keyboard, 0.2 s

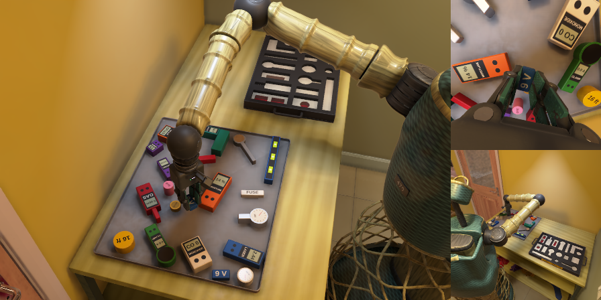R -105 1003 740, -1 100 0, -82 -1 -57, 25. Base. Camera 1899, 0 73 68, 100 0 0

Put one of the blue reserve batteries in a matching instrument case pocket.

> d22 r16 w38 q2 x5
